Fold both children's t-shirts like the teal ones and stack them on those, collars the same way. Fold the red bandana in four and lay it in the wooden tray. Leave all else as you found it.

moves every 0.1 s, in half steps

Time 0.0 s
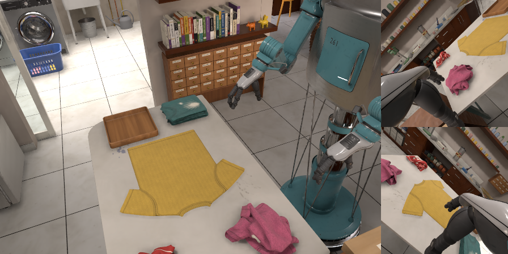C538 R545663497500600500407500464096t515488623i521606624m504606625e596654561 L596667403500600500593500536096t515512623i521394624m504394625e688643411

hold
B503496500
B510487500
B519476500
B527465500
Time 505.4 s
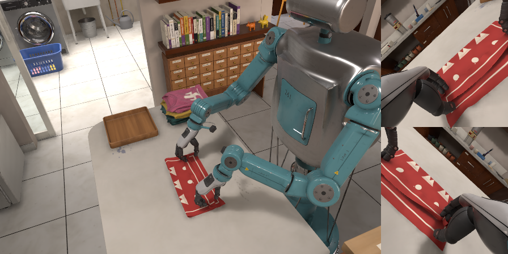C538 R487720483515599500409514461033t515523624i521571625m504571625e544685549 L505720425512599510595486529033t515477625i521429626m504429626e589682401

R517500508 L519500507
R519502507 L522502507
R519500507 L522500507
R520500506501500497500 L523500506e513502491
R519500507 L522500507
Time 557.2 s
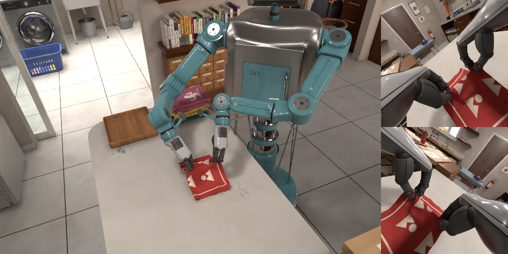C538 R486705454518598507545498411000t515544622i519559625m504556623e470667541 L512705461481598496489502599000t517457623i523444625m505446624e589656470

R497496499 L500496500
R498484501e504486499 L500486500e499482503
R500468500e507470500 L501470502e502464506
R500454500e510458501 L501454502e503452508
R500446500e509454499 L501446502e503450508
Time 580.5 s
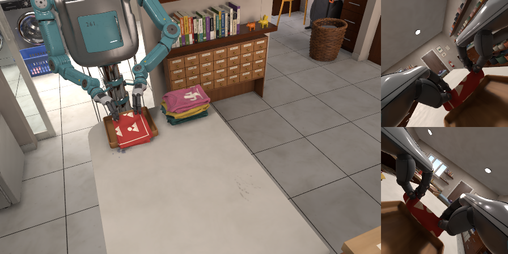C538 R400697530537584459546446430000t515544622i518559625m504556623e315662611 L425697540500584446487554583000t517456623i524444626m505446624e464641638

R499502503 L499504503
R499504506 L499504506
R498506508 L498506508
R497508509 L497508509
R497508509 L497508509
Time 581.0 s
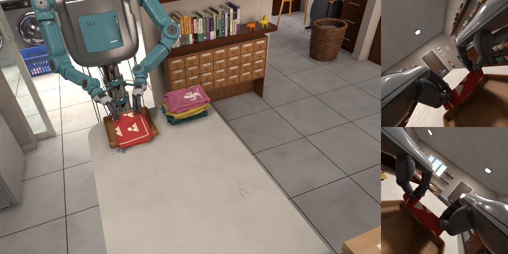C538 R400698531537584459546446430000t515544622i518559625m504556623e315663613 L425699541500584446487554583000t517456623i524444626m505446624e464642639

R497508509 L497508509
R495508508 L498508508501500497500
R495508508 L498508508
R497508509503500501500 L495508508500500500500
R497508509 L497508509
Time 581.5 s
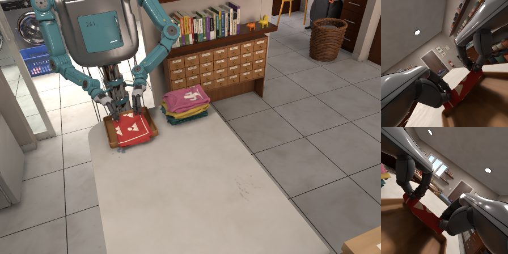C538 R399700534537584460546446430000t515544622i518559625m504556623e315663615 L424701543500584446487554583000t517456623i524444626m505446624e464644641

R495508508 L497508509
R497506507 L498506508
R498506508 L497506507
R497508509 L498508508
R497508509 L497508509e502500499
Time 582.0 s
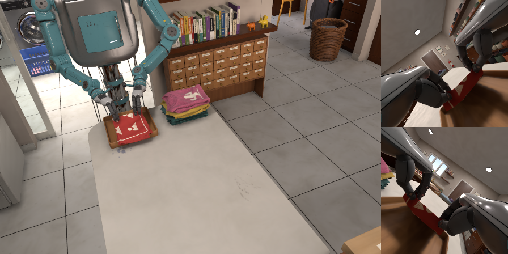C538 R398702536536584460547447429000t515544622i518559625m504556623e314664617 L423702545500584446487554583000t517456623i524444626m505446624e463645642

R497506509 L497508509
R498506508 L498506508502500499500
R498506508 L497508509
R497508509 L497508509
R497508509 L495508508
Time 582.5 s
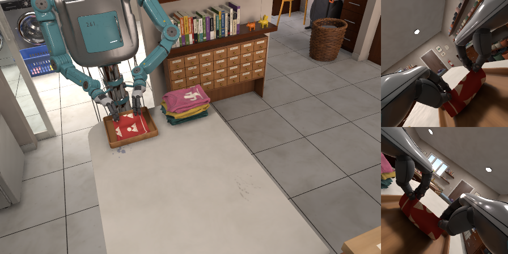C538 R397704538536584460547447429000t515544622i518559625m504556623e314665620 L422705548501584446487553584000t517456623i524444626m505446624e463645643

R497508509 L497508507
R497508507 L498508508
R497506507 L497506509
R497508509503500501500 L497506509
R497508509 L497508509501500502500
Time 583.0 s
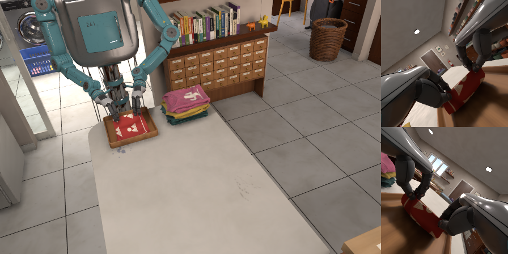C538 R397706540536585461547447429000t515544622i518559625m504556623e313665622 L421706550500584446487553584000t517456623i524444626m505446624e463646644

R497508509 L498508508
R495508508 L498508508
R495508508 L498508508
R497508509 L497508509
R497508509 L495506508
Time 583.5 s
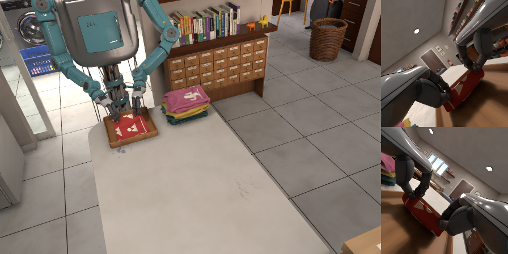C538 R396708543536585461547448429000t516544622i518559625m504556623e313665624 L420709552500585447487553584000t517456623i524444626m505446624e462647645

R498506508 L495506508502500499500
R498506508 L497508509
R497506509501498502500 L497508509
R497506509 L497506509501500502500
R495506508 L497506509
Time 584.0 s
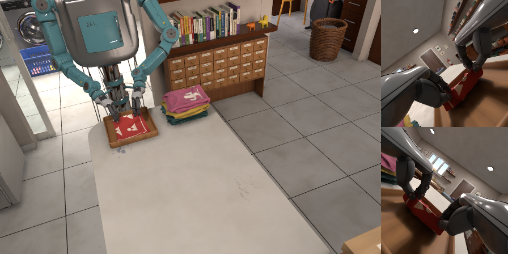C538 R395710545536585462548448429000t516544622i518559625m504556623e312666626 L419710555500585448487552584000t517456623i524444626m505446624e462648646

R497506509502500499500 L497506509
R495506510 L497504509
R495506510 L497504509
R497504509501500502500 L497504509503500501500
R498504511 L498506511
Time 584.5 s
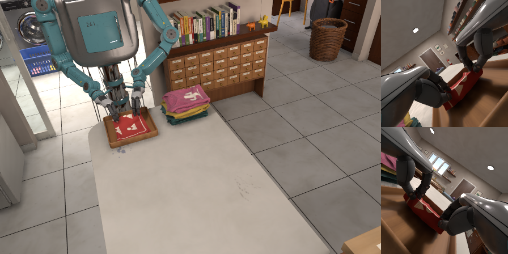C538 R394711548536586463548449428000t515544622i518559625m504556623e311666628 L418711557499586448487551585000t517456623i524444626m505446624e462649648

R497504509 L498504511
R495504510 L496504512
R495502510503500501500e492500503 L495504510
R495504510e491498501 L497504509503500501500
R497504509e493500504 L497502509
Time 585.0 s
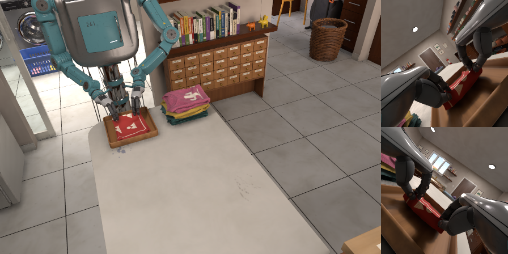C538 R392712550535586464548450428000t515544622i518559625m504556623e310666630 L417713560499586449486550585000t517456623i524444626m505446624e462650649

R498504511e495500508 L498502511
R498502511 L496504512
R497500509503500501500 L497502509
R494500506 L495502508501500502500
R498502504 Le504496495
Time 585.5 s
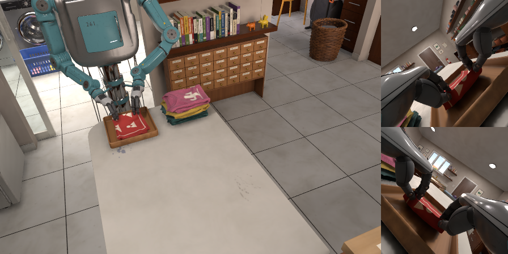C538 R392713553535587465548451427000t515544622i518559625m504556623e308666631 L416713562499587450486549586000t517456623i524444626m505446624e462650651

R499502503
hold
hold
L498500501
R500502500t502514493i502487495m500498499 Lt501485493i496513494m500502498
R500502500498502501500t500495500i502501499m500508501 Lt499504499i498497498m500491500
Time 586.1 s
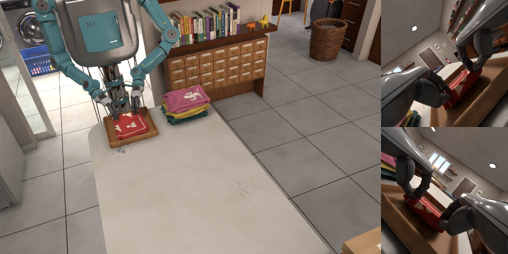C538 R391713553535587465548451427000t516544622i520558625m504557623e308666632 L416713563498587450486549586000t516456623i523444626m505446624e462649650

Rt499480502i502512500m500515502 Lt499520502i498486500m500484501
R502500499t499477503i501515501m500515502 L499500498t499524502i499484500m500485501
Rt499481502m500509501 L499500496i499486501m500489501
R502498496t500492500i500504500 L501498494t500508500i499495500
R504498495 L501496494i500499500m500498500
